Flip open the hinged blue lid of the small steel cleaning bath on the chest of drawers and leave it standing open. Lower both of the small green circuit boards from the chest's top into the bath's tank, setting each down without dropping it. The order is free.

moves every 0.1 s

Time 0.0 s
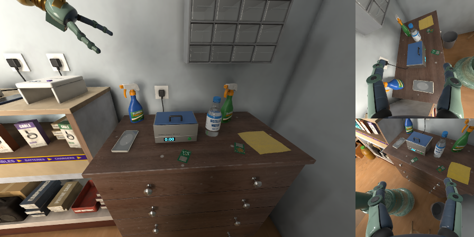C528 R557498276451564559579504561083t500451596i500549597e580513203 L450491337574559532504543410083t500550596i500451597e407505275

R500499498 L500499498
R500502498 L500501498e502504502
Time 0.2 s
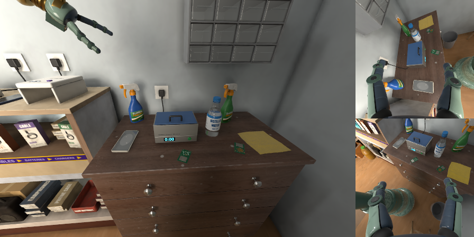C528 R557499276451564559579504561083t500451596i500549597e580513203 L450491336574559532504543410083t500550596i500451597e407505275

R500507499e504503497 L500507499e505513504
R500515499e507508495 L500514499e506522505
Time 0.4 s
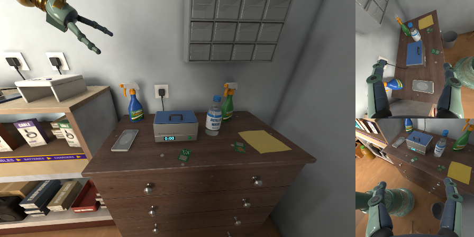C528 R557500276451564559579504561083t500450596i500549597e581512203 L450492337574559532504543410083t500550596i500451597e408506276

R500521499e506514494 L500521499e507527505
R500526498e504517493 L500526498e507530502
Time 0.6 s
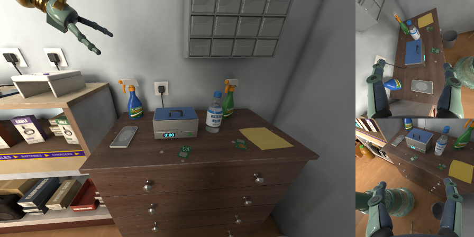C529 R564502277451564559579504562083t500450596i500549597e589512202 L457494337574559532505543410083t500550596i500451597e417509277

R500525498e503518494 L500524498e506528502
R500521498e503518498 L500520498e504524503
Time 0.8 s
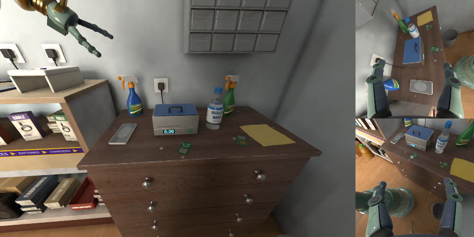C528 R561503276450564558578504562083t500450596i500549597e588512200 L454496336574559533505543410083t500550596i500451597e416511275

R500519499e504517499 L500519499e504523503
R500519499e504516499 L500519499e504522504
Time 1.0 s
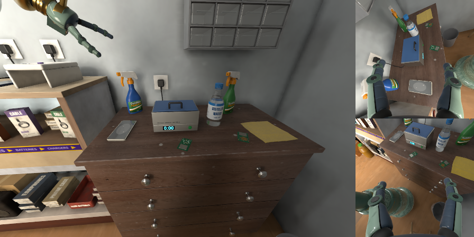C528 R560506273451564559579504561083t500450596i500549597e586515197 L453499334574559532504543410083t500550596i500451597e415516275

R500518499e504516499 L500518499e503522504
R500519498e504517499 L500519498e504523503
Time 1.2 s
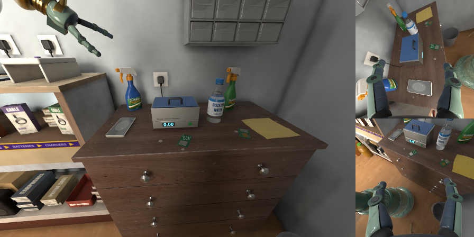C528 R564497273451564559579504561083t500450596i500549597e591505196 L457489334574559532504543410083t500550596i500451597e420507275

R500519498e504517499 L500519498e504523504
R500514498e505515501 L500514498e503521506
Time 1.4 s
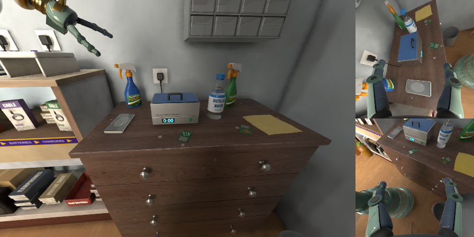C528 R561500277450564558578504562083t500450596i500549597e589508200 L453493337574559532505543410083t500550596i500451597e417512279

R500507499e505507501 L499507498e503513506
Re503500499
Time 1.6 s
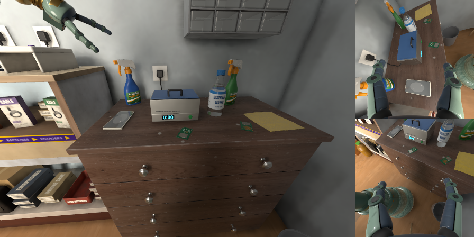C528 R561500277450564558578504562083t500450596i500549597e591507200 L453492336574559533505543410083t500550596i500451597e418513279

L500499499
R499500498
